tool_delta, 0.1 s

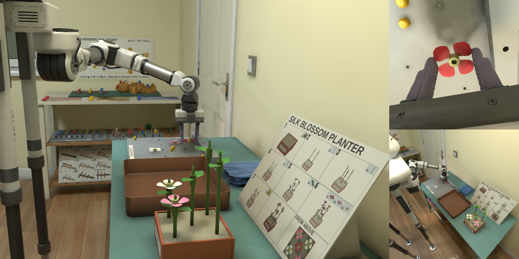R -13 393 1476, 0 100 0, 99 0 16, 47. Base. Camera 466, 1 23 97, 100 -2 0

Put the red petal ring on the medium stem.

R496499498500500501495 B500500500
